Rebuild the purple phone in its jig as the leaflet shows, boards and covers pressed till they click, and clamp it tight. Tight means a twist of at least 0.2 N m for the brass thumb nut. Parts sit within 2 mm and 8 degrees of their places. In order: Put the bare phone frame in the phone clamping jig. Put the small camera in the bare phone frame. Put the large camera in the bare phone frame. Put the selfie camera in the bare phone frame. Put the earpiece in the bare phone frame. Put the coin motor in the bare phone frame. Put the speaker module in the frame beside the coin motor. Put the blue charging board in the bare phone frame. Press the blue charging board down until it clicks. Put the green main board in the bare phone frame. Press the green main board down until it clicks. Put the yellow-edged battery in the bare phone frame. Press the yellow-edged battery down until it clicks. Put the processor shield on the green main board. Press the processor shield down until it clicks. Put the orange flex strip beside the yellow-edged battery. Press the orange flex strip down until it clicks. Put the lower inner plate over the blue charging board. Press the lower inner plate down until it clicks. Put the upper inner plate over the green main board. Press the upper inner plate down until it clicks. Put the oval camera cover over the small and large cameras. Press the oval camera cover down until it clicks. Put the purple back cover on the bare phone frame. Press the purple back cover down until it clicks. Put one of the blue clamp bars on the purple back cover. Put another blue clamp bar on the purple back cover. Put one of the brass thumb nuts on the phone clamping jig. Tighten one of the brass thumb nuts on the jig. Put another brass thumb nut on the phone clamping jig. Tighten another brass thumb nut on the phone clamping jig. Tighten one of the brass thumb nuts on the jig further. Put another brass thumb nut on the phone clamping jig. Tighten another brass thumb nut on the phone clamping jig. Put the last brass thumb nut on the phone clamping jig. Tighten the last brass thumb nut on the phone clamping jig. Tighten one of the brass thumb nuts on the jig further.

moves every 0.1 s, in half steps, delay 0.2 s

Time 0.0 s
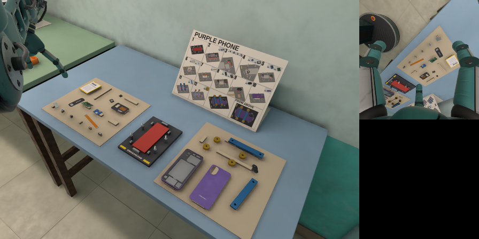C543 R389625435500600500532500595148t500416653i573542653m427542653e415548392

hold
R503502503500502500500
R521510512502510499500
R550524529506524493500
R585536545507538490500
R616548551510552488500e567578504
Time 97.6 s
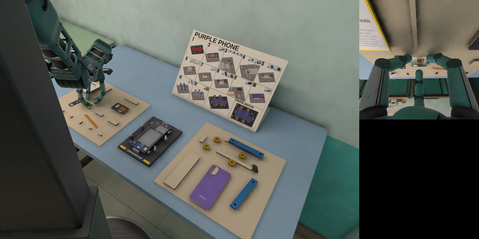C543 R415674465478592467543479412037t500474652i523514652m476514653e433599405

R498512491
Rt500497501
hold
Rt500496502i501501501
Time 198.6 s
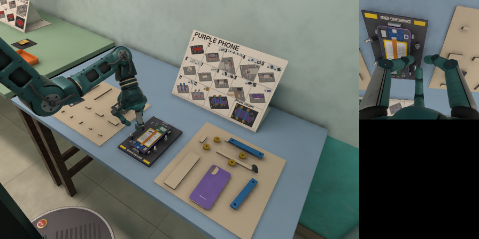C543 R464662424501600500441500581027t500478652i519511652m481511652e414606384

R391500571504464501500
R389500569502462501500
R387500568501460502500
R387500568501462502500
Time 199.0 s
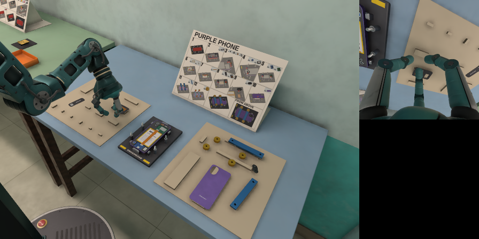C543 R440662439502600502423500563028t500478652i519511652m481511652e406607386

R387500568499464502500
R388500566498466501500
R389500562498468501500
R398504554498472501500
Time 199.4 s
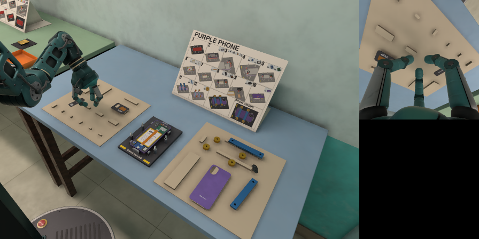C543 R416662452501600501409500541028t500478652i519511652m481511652e398605393

R412508548498478501500
R439518533499486502500
R465524519501492502500
R488518507
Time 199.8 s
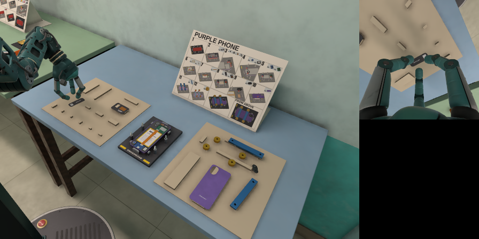C543 R398664462501600500403501525028t500478652i519511652m481511652e391600402

hold
hold
hold
R502526501
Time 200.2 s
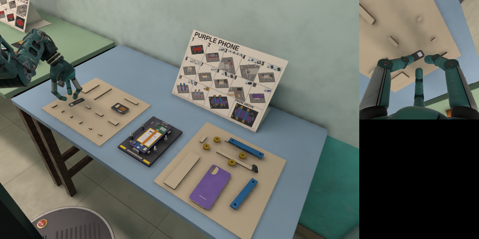C543 R396667463500600500403500524028t500478652i519511652m481511652e390600403

R502550501
R502548501
R502530501
R500516500
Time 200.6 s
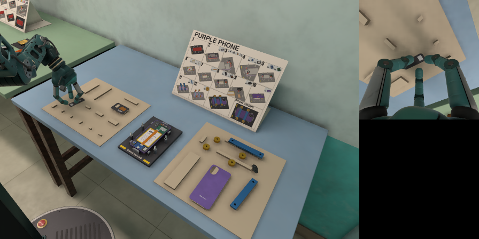C543 R397674463500600500403500524028t500478652i519511652m481511652e390598404

R500508500
hold
Rt500500501i500500501
hold
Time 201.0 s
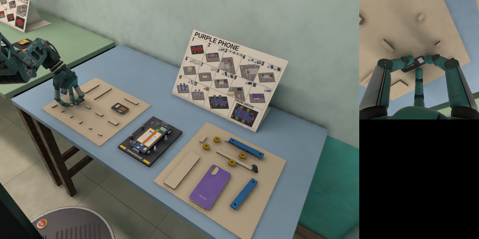C543 R397675463500600500403500524027t500478652i519511652m481511652e390598405

Rm499501501
Rt500502501i498499501m501499501
R501510498t500505500i496498500m504498500
hold
Rt500502499i499499499m502499499
R498510499t500504498i495497498m505497498
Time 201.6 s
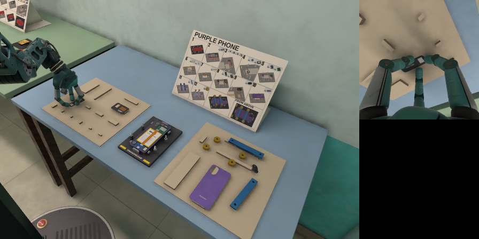C543 R397675463500600500403500524023t500480653i517510652m483510653e390598405

Ri495497498m505497498
Rt500504499
hold
hold
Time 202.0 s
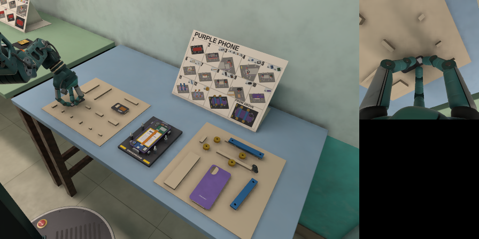C543 R397675463500600500403500524016t500483651i514508651m486508651e390598405

R499482504502502501500
R501458513508506502500
R507442535523524506500
R515442550535542510500
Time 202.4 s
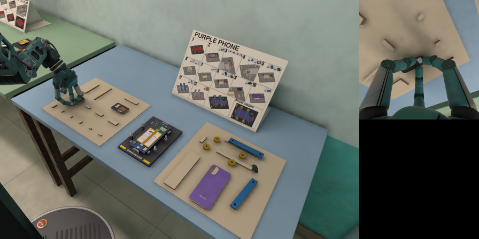C543 R397671465500600503403499526016t500483652i514508651m486508652e390599404

R531454546539554511500t500502499
R547470532534560512500i498499499m502499499
R557488518527564514500
R561496511524564517500
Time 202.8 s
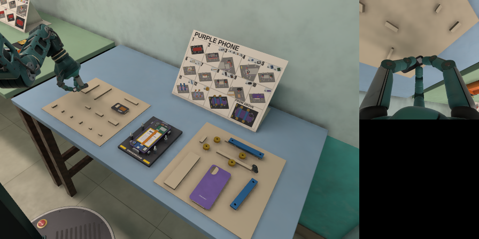C543 R402662474498596528419482556016t500483652i514508651m486508652e394600402

R564500501520566518500i497498499m503498499
R566500494518566517500t500503499m503498498
R568502488515566519500
R567502482514566518500
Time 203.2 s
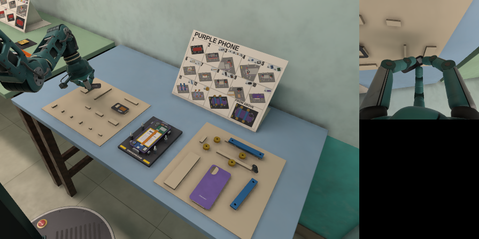C543 R418661475505590544462461584016t500483652i514508652m486508652e401601400

R567502475511566520500
R567502469509566521500
R566502465507566521500
R565502460507566521500
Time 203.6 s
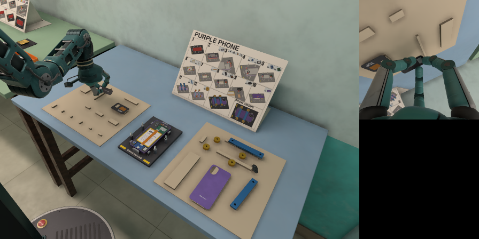C543 R430661471512588546505453588016t500483652i514508652m486508651e407603396

R564500458507566521500
R564498458509566519500
R562498457509566519500
R559498454511566520500
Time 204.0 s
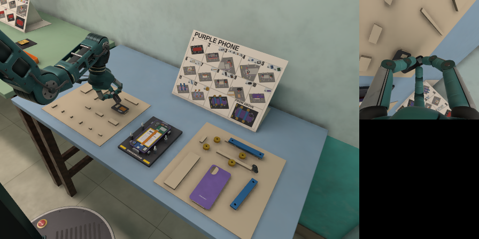C543 R446662461522588542557453568016t500483652i514508652m486508651e412604391

R557496452512568518500
R554496447510568517500
R551496444509566519500
R546496440509566521500
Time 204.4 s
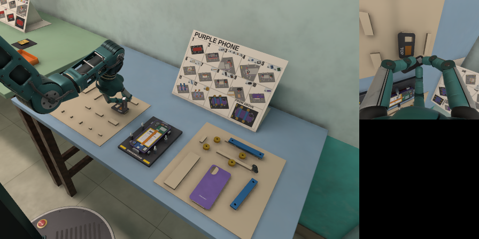C543 R457661452529589537585459533016t500483652i514508652m486508651e416605384

R538496438506566522500t500502499i498499498m502499499
R532498436504566522500
R525500434502566523500i498499499
R519500433499566525500
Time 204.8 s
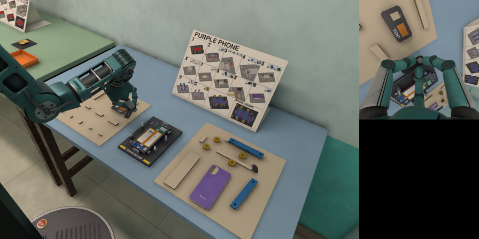C543 R466660437529592525595475481016t500483652i514508651m486508651e416607378

R509500430497564526500
R503500430496564528500
R499500431494564529500
R496500434492564529500
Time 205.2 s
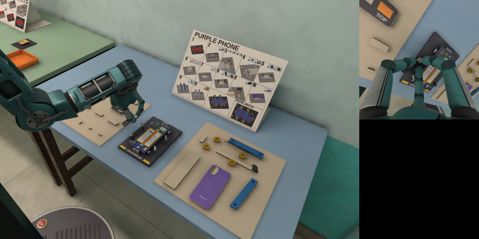C543 R468660424520597513582490444016t500483652i514508652m486508651e415608372

R496500439492564527500
R504500441494564523500
R521500446495566517500
R535500450497568510500
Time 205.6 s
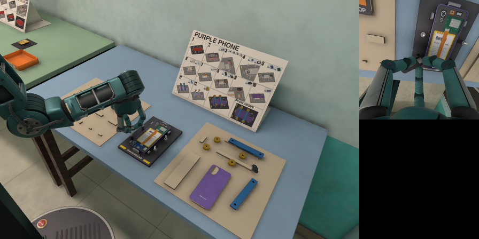C543 R468660409502600502544500410016t500483652i514508652m486508651e414609368

R546504455499564504500
R547508459498554499500
R538514469498540499500
R524518482498528499500
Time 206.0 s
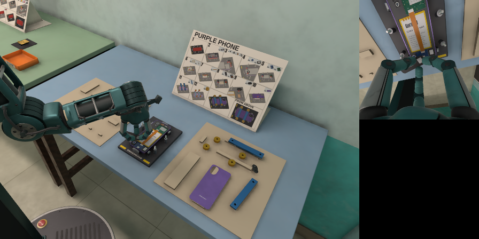C543 R476661401499600501505501400016t500483652i514508652m486508651e414609365

R511514491501516498500
R502506499501506498500
hold
hold
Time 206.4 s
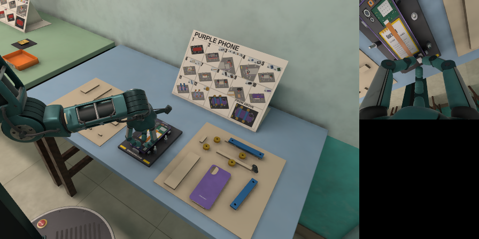C543 R479664398500600501491501400016t500483652i514508652m486508651e414609365

R499510498501504496500
R497518495502508494500
R497522497
R500522500501502498500
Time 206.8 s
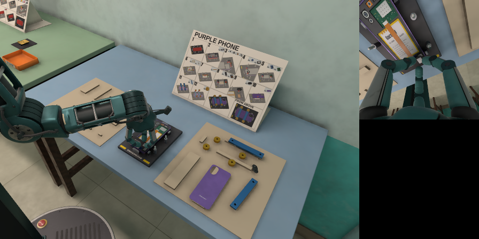C543 R479666398502600501489501401016t500483652i514508652m486508651e412610364

R500516500
R500508500
R500504500t500501500i499500500m501500500
Rt500498500i502501500m498501500
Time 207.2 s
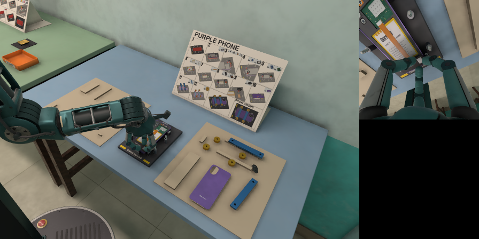C543 R479669398503600501488502401016t500483652i514508652m486508651e411610364

Rt500496501i504502501m496502501
hold
Rt500496501i504503501m495503502
Rt500498500i505503501m495503502
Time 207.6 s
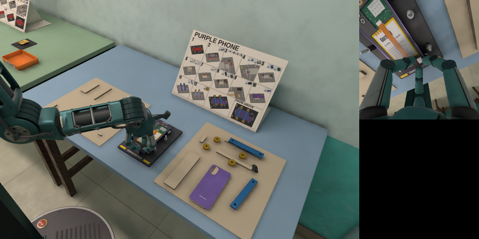C543 R479669398503600501488502401019t500480652i515509652m485509651e411610364

Rm495503502
Rt500501500m495503503
Ri500500501m494503503
Ri499499500
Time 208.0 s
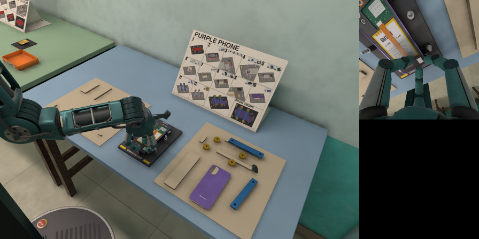C543 R479669398503600501488502401025t500479652i520511653m484509652e411610364

R498502499
R498496499m494504503
R498492499t500503500i497498500m499501502
R495494503t500505500i496497500m505497500
R492496506499500502500t500505500
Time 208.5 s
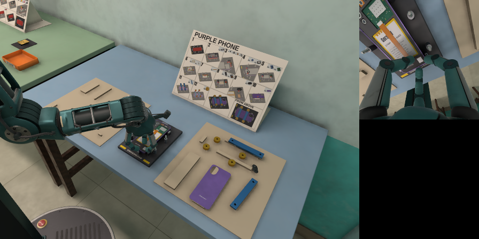C543 R479668398502600501488502401026t500480653i518510652m479512654e411610364

R492500508t500505500i495497500m507496499
R493500509499500502500t500505500i495497500m506496499
R492500508t500505500i495497500m505497499
R492500506499500502500t500502499i497499498m503498498
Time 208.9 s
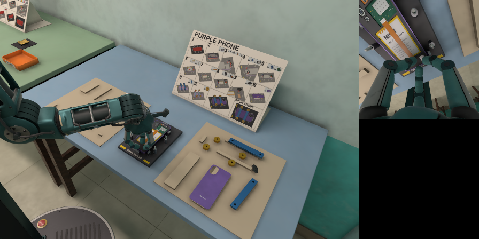C543 R477668400501600501488501401012t500487653i513507653m488507653e411610364

R492500506t500505498i494497497m506496497
R492502508498500501500t500501500i499499500m501499500
R495506505t500500501
R498510501
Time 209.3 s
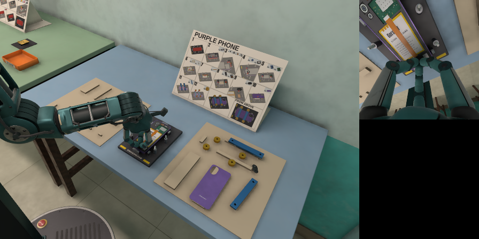C543 R475668401500600500488500401001t500491652i508505651m492504651e410610364

R500512500
R500516500
R500520500
R500524500499500502500t500498501
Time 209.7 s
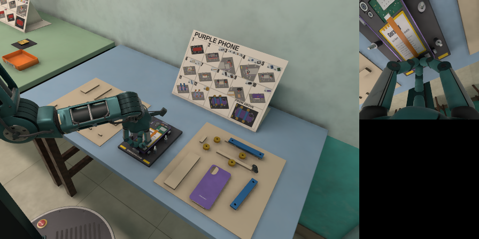C543 R475669401501600500488500401003t500491652i509505652m491505652e410610365

Rm499500501
R500520500t500495501i502501501m497502501
R500508500t500494501i503502501
R500492500m496502502
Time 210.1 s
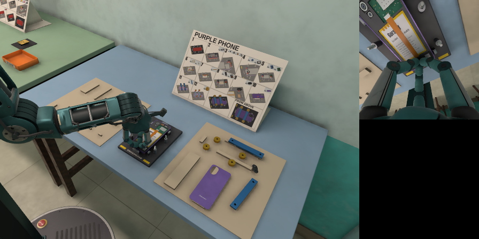C543 R475669401501600500488500401002t500491651i509505652m492505652e410610365

R498474499t500494502i504502502
R498462499t500499501i501501501m499501501
R499472498t500502500m501500500
Rm501499499
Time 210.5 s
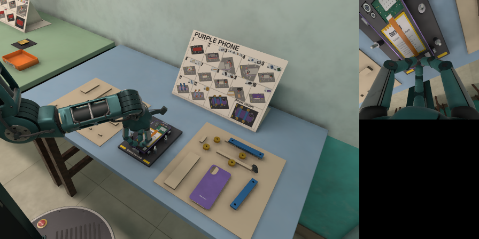C543 R475664401500600500488500401011t500485653i512507653m488507653e410610364

hold
hold
Ri499500499
hold
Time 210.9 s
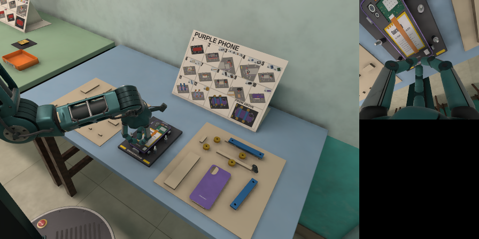C543 R475663401500600500488500401009t500487653i511507653m489506652e410610364

R495492509t500495500i504502500m495503500
R489482524500498500500t500489500i510506500m490506500
R480480550500492500500t500484500i514508500m486508500
R467486580500484500500t500483500i516509500m484509500
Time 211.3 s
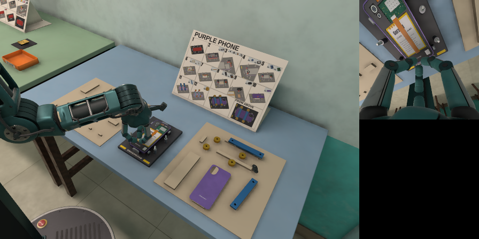C543 R474662403500600500488500401017t500483653i514508652m486508652e410610365

R460494599500476500500t500486500i513508500m487508500
R456498604500470500500
R457500600502468501500
R459500592502470501500
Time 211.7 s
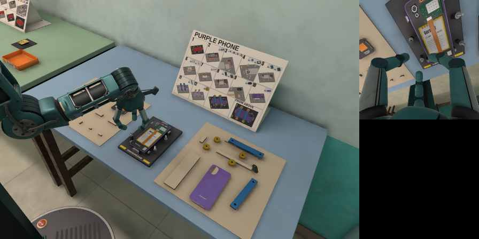C543 R466660422500600499504499400053t500465653i530517652m470517652e411609370

R464500585502472501500
R464500583502472501500
R467502582502474501500
R468502578502478501500
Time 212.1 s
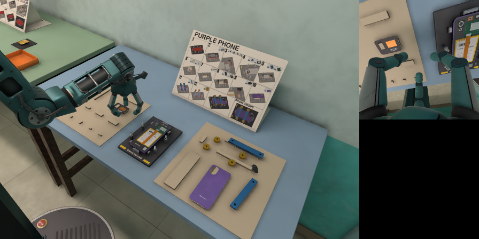C543 R457660443500600499528499404056t500464653i532518652m468518652e415607378

R470506569502482501500
R476510558502484501500
R482516543502488501500
R489520526502492501500
